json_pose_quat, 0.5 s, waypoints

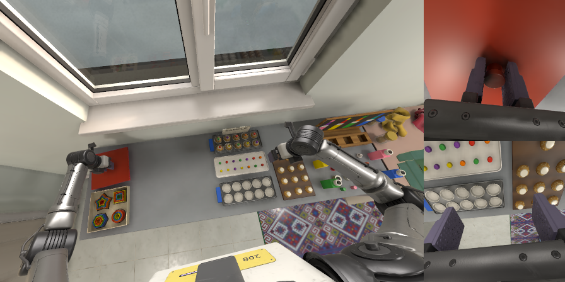R 320 -340 236, 0 0 -100, 0 -100 0, 94. L 481 506 51, 0 1 -100, 6 -100 -1, 25. Head -12 69. Camera 215 -11 839, 36 -7 -93, -20 -98 0
{"right": {"position": [0.320, -0.340, 0.236], "rotation": [0.000, 1.000, 0.000, 0.000], "gripper": 0.094}, "left": {"position": [0.481, 0.506, 0.051], "rotation": [0.003, -1.000, -0.030, 0.000], "gripper": 0.025}, "head": [-0.202, 1.200]}

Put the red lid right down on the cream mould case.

{"left": {"position": [0.334, 0.510, 0.068], "rotation": [0.001, -1.000, -0.003, -0.002], "gripper": 0.019}, "head": [-0.204, 1.200]}
